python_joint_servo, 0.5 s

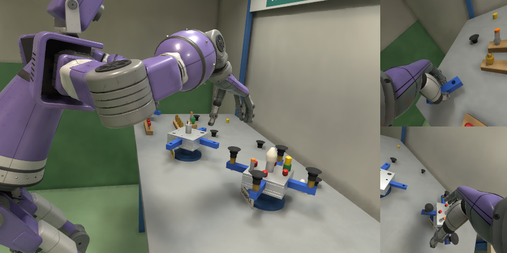R joints 107 94 -63 124 -99 72 -148, 433 -369 251, 0 0 -100, 100 0 0, 96, tips 15 -12 123, 21 106 124, 4 106 125, -13 107 122. L joints 124 62 -121 86 55 -49 77, 588 430 59, 1 1 -100, -85 -53 -1, 15, tips 15 -30 124, 23 -61 125, 6 -61 125, -10 -41 57. Torso joints 420. Base. Camera -81 -939 468, 53 79 -31, 84 -54 6
right.servo_j([1.866, 1.636, -1.105, 2.162, -1.733, 1.249, -2.576])
right.gripper.move(0.096)
right.move_thumb(0.015, -0.012, 0.123)
right.move_index(0.021, 0.106, 0.124)
right.move_middle(0.004, 0.106, 0.125)
right.move_ring(-0.013, 0.107, 0.122)
left.servo_j([2.168, 1.090, -2.110, 1.509, 0.954, -0.861, 1.336])
left.gripper.move(0.015)
left.move_thumb(0.015, -0.030, 0.124)
left.move_index(0.023, -0.061, 0.125)
left.move_middle(0.006, -0.061, 0.125)
left.move_ring(-0.010, -0.041, 0.057)
torso.move(0.420)
base.move(0.000, 0.000, 0.000)

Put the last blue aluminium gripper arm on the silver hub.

right.servo_j([1.864, 1.636, -1.107, 2.162, -1.735, 1.247, -2.576])
left.servo_j([2.307, 1.224, -2.137, 1.702, 1.255, -0.665, 0.594])
left.gripper.move(0.000)
left.move_thumb(0.016, -0.045, 0.119)
left.move_index(0.023, -0.053, 0.122)
left.move_middle(0.005, -0.053, 0.122)
left.move_ring(-0.010, -0.041, 0.056)
